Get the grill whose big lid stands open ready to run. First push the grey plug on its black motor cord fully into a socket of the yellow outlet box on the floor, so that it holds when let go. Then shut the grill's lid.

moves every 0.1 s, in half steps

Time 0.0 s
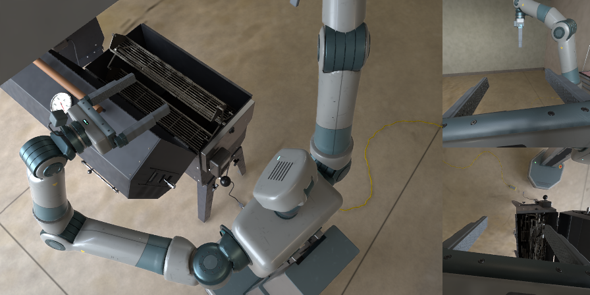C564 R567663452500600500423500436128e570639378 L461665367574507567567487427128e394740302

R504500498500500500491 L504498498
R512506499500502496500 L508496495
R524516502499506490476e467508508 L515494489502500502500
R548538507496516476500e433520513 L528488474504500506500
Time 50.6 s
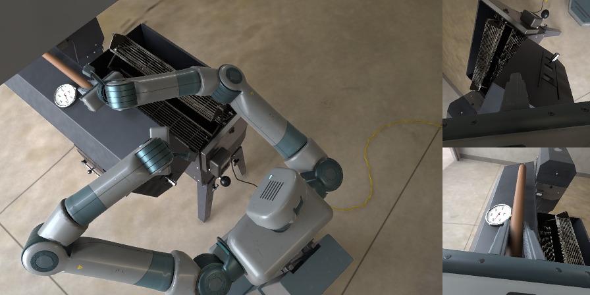C564 R395723414435557551563502578027e513717417 L461739369495585553503553415000e404707290

R561464595485500511500 L524478578
R565464601485500511500 L528480582
R569466605483500513500 L530480584e505496512
R574466610483500513500 L532482583
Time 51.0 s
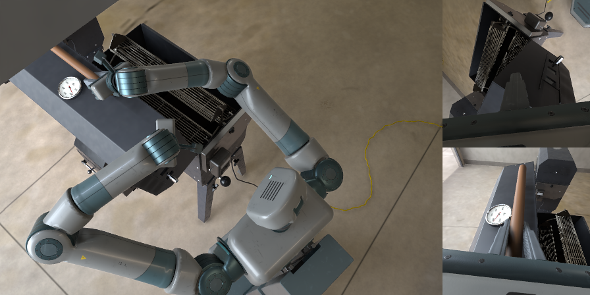C564 R400719420432557547562510577027e518718424 L465736374495585553503553415000e407704296

R578468614481500515500 L536482581512500503500
R582470618481500515500 L541484577512500503500
R586472620481500515500 L545484573
R589476623479500515500 L551486572510502503500
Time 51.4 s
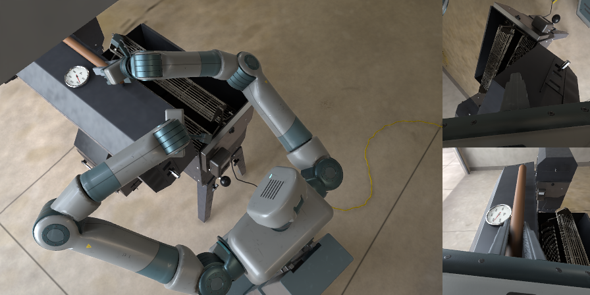C564 R407716428428555542561521576027e526721433 L471733382495583556502556417000e411700303

R591480625479500517500 L555486570
R593484625477500516500 L563490567508502501500
R595490625477500516500 L572492561508502501500
R595496625479500517500 L579496552508502501500
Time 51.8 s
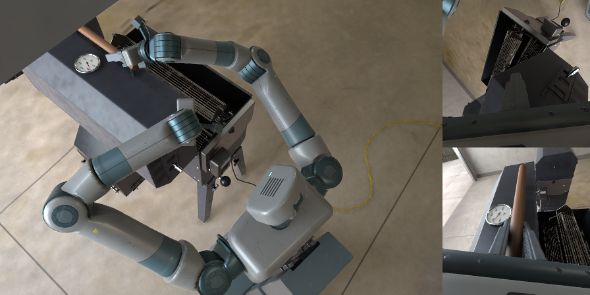C564 R416714440424554536559534573027e537726442 L479732391496581559501559419000e416698311

R595502625481500515500 L583500540508504501500e526484530
R595508623485502511500 L574506531508504501500e519490521
R595516623489500509500 L554510526506504498500e505500510
R594522621492500505500 L535512521508506499500
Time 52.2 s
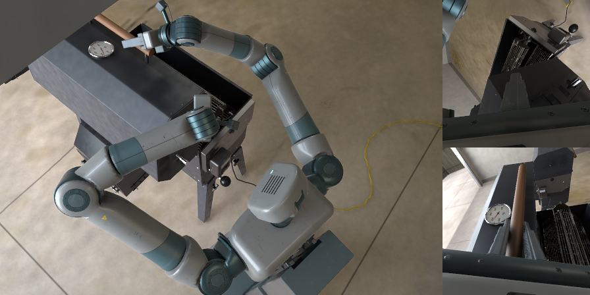C564 R427714454420551531556545569027e548732450 L490733396497578562500562422000e421695318

R592530619496500504500 L517514511508506499500
R592538617 L508512505510506499500
R592546615504500498500 L500508498510506499500
R592552611508500495500 L496502496510506499500
